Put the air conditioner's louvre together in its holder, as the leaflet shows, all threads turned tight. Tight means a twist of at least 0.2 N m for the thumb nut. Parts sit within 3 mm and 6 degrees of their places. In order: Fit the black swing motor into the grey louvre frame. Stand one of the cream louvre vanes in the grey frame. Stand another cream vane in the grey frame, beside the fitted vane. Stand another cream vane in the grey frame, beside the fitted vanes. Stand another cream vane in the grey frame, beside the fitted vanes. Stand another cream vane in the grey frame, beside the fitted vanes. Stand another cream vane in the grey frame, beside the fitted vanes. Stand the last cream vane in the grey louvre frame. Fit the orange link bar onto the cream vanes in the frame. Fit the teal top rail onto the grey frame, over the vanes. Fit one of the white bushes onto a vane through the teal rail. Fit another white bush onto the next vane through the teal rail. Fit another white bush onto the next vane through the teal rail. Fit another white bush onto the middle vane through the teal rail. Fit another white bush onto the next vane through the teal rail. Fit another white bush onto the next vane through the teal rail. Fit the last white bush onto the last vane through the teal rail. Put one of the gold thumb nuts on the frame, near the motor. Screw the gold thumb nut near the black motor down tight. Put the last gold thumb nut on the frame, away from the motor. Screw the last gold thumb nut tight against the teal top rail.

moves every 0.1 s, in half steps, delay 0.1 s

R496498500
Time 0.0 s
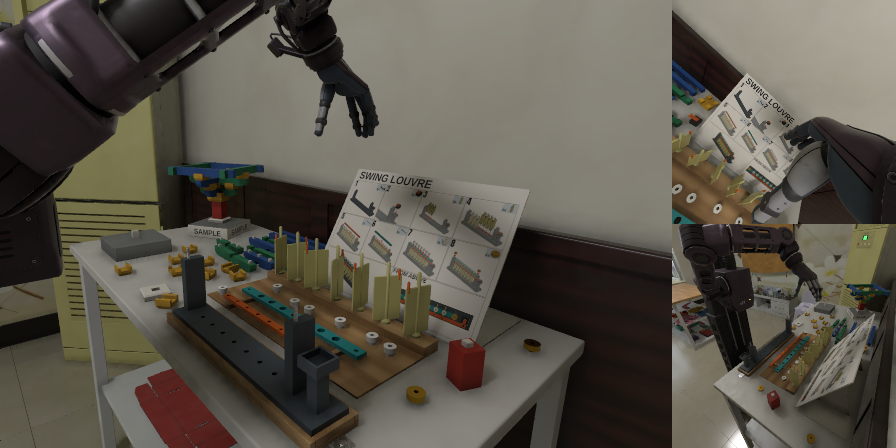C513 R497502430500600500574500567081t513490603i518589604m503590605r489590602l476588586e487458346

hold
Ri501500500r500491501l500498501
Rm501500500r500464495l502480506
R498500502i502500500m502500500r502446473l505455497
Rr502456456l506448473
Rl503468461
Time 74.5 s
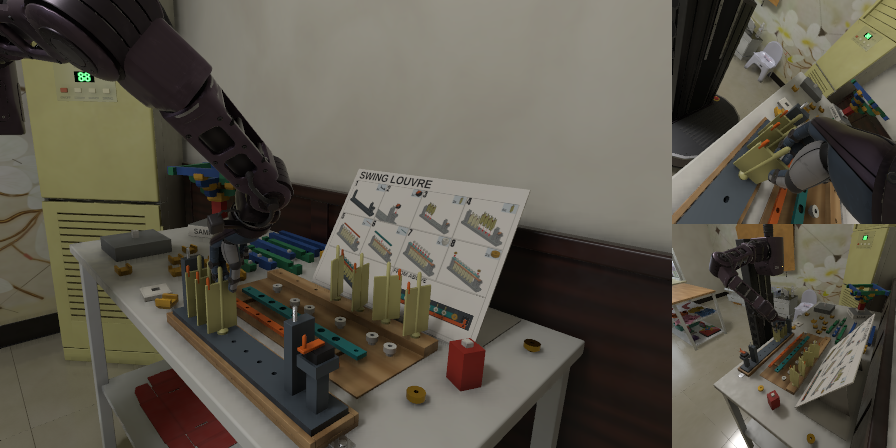C513 R452563406499600503430497572013t513526605i520552605m505552605r492533555l482533548e440477350

R498482502
R498476500
R504468504500508500500
R513456513500522500500
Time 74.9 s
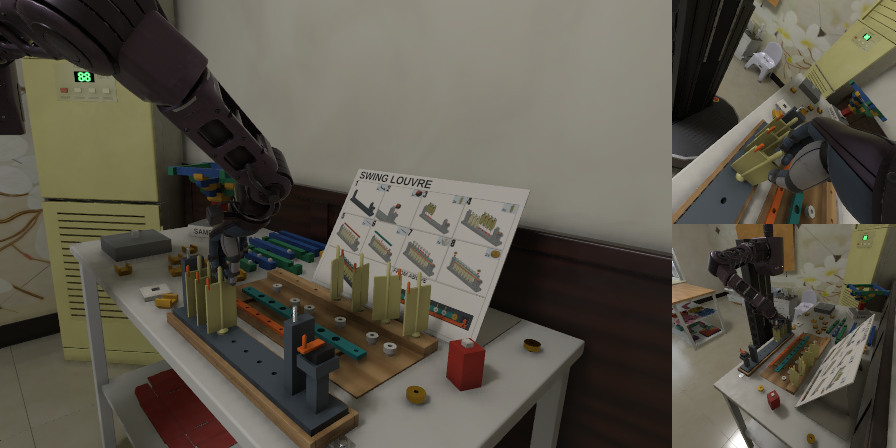C513 R452560406499600503431497572013t513526605i520552605m505552605r492533555l482533550e439476349

R529458526500546502500
R548470541498576502500
R559484550498594502500
R563490552498598502500
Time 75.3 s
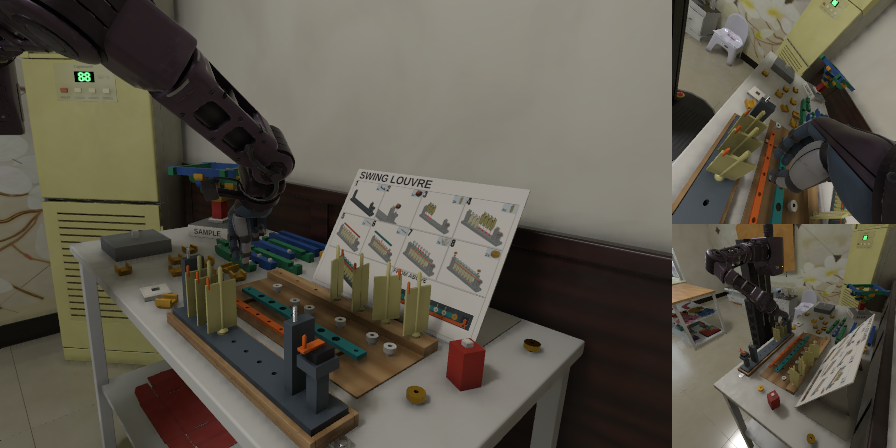C513 R459553411500600502461498592013t513526605i520552605m505552605r492533555l482533550e437474346

R557494549500592502500
R550496543500580500500
R542496539500568500500
R538496536500562500500
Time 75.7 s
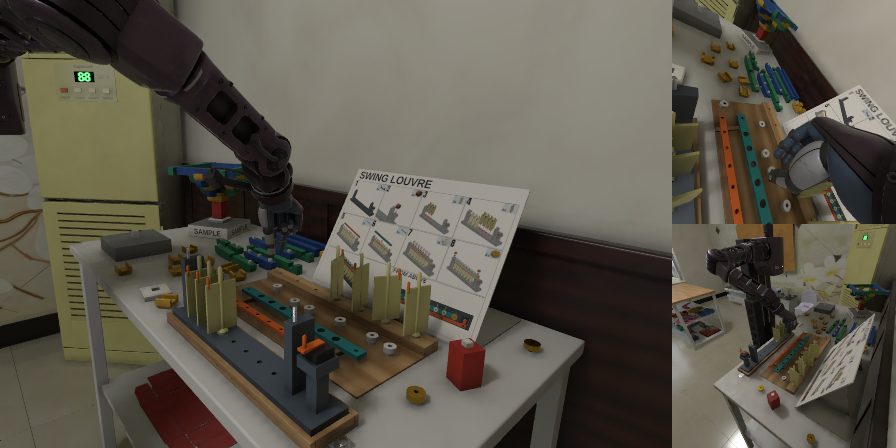C513 R470552420499600501519499598013t513526605i520552605m505552605r492533555l482533550e438474347

R538494536500564500500
R540494536498566500500e514518527
R544494537498570500500
R552496541500582498500
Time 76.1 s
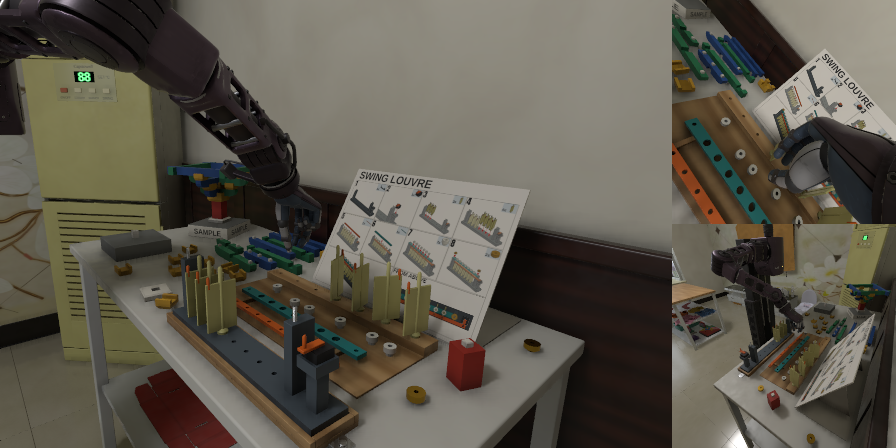C513 R478551427499600501558500581013t513526605i520552605m505552605r492533555l482533550e441475352

R561494550500594498500
R565496554500600498500
R561498552498598500500
R548502541498578498500e524520596
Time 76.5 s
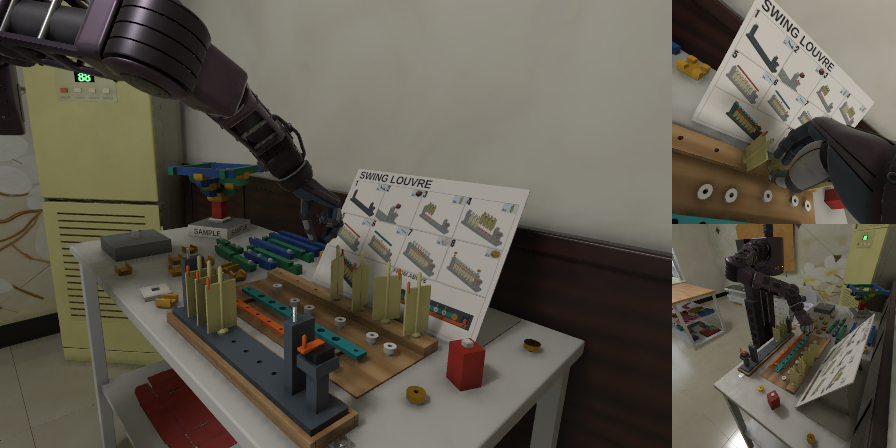C513 R490550436500600501595500533013t513526605i520552605m505552605r492533555l482533550e447481365

R530506528498554500500e516508573
R513510513498528500500e508504543
R504510502e503502518
hold
